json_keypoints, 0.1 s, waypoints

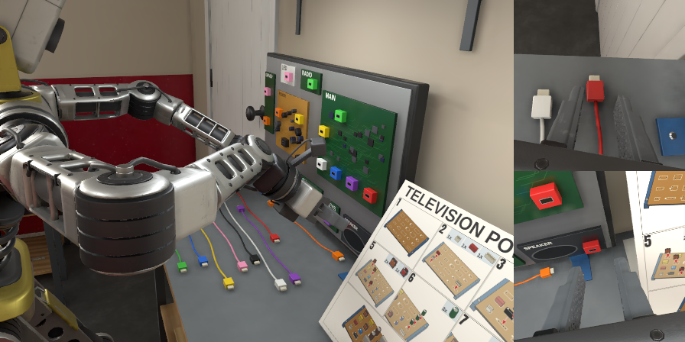R 507 -368 188, 77 -14 -62, -18 -98 0, 30. L 608 208 42, 27 65 -71, 92 -39 0, 30. Base. Camera 39 -873 524, 48 80 -35, 86 -51 1
{"right": {"points": [413.7, -351.1, 261.9, 511.1, -343.3, 187.9, 502.3, -392.5, 187.9]}, "left": {"points": [575.3, 130.0, 126.9, 631.2, 198.3, 41.9, 585.0, 217.6, 41.7]}, "base": [0.0, 0.0, 0.000]}

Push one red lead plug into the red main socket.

{"right": {"points": [414.4, -352.2, 261.6, 511.6, -343.7, 187.4, 503.1, -393.0, 187.4]}, "left": {"points": [581.0, 150.2, 103.8, 635.8, 219.6, 18.9, 589.5, 238.5, 19.1]}, "base": [0.1, 0.0, 0.000]}
